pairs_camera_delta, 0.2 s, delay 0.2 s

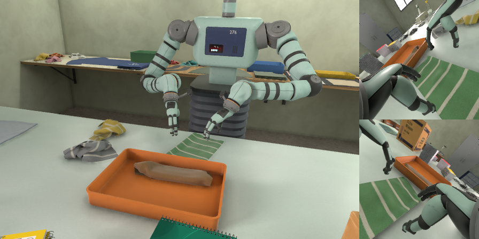R -13 39 955, 17 94 30, -16 33 -93, 66, tips 12 0 104, 18 79 105, 3 79 105. L 130 56 930, -18 85 50, 69 -25 68, 66, tips 12 0 104, 18 -78 105, 3 -78 105. Base. Camera 470, 3 -93 -37

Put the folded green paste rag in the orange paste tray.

R: position x=+28 y=+5 z=+8 rotation rx=+1.0 ry=+10.0 rz=+3.2 grip=+1 thumb thumb_x=+0 thumb_y=+0 thumb_z=+0 index index_x=+0 index_y=+0 index_z=+0 middle middle_x=+0 middle_y=+0 middle_z=+0 | L: position x=+0 y=+13 z=-15 rotation rx=+0.6 ry=-7.5 rz=-2.6 grip=+1 thumb thumb_x=+0 thumb_y=+0 thumb_z=+0 index index_x=+0 index_y=+0 index_z=+0 middle middle_x=+0 middle_y=+0 middle_z=+0 | base forward=+0 left=+0 turn_left=+0.0
